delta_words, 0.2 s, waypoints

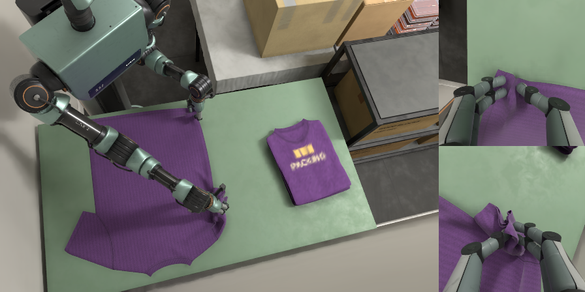R 105 1288 208, 41 91 10, 68 -23 -70, 1, tips 0 -9 144, 12 9 145, -12 9 145. L -9 1348 627, -10 100 -2, 40 2 -92, 16, tips 0 16 143, 12 -18 144, -12 -16 145. Base. Camera 1364, 7 94 33, 100 -8 0

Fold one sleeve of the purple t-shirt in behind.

R right 0 close 1t500502499i500498499m500497499 L down 3 tipaway 0 open 3t500502501i500499502m500500501 B500500500
